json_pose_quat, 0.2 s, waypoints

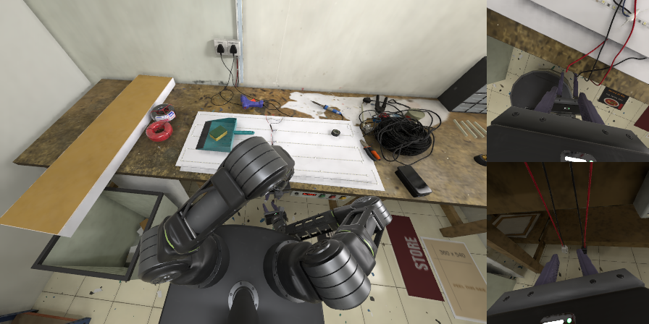R 381 -110 617, 73 23 -64, 31 -95 0, 42. L 367 -111 785, 0 0 -100, 18 -98 0, 50. Camera 42 5 1574, 55 6 -83, 10 -99 0
{"right": {"position": [0.381, -0.110, 0.617], "rotation": [0.066, -0.895, -0.140, -0.418], "gripper": 0.042}, "left": {"position": [0.367, -0.111, 0.785], "rotation": [0.000, -0.996, -0.088, -0.001], "gripper": 0.050}}

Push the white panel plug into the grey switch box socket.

{"right": {"position": [0.394, -0.100, 0.607], "gripper": 0.030}}
